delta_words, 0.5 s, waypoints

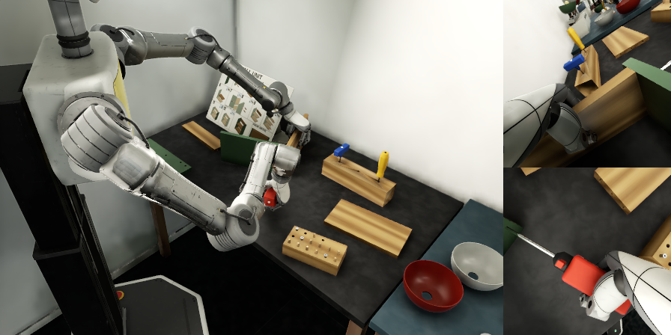R 46 937 1037, -68 65 34, 60 76 -25, 0, tips 17 40 129, 23 58 132, 5 49 130, -11 57 130. L 192 911 1332, -1 100 2, -93 -2 36, 10, tips 15 -30 134, 25 -55 136, 6 -56 134, -11 -57 131. Base. Camera 1736, 0 61 79, 100 0 0

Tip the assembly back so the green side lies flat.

R right 72 up 27 near 46 cw 7 tipright 5t500521493i499487495m500499500r500499500 L left 3 up 35 near 7 tipaway 17 tipright 6 close 10t506460483i495520490m499508495r500504499 B500500500
